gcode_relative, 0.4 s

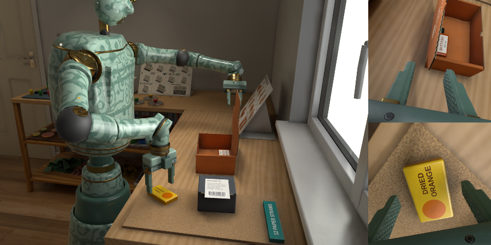R 351 -288 54, 1 0 -100, 59 81 0, 84. L 580 262 205, 5 -74 -68, -100 -8 1, 40. Base. Camera 591 -1223 610, -16 93 -32, 99 17 1

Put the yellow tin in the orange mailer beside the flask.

T1 G91 G1 X-1.3 Y1.9 Z-28.3
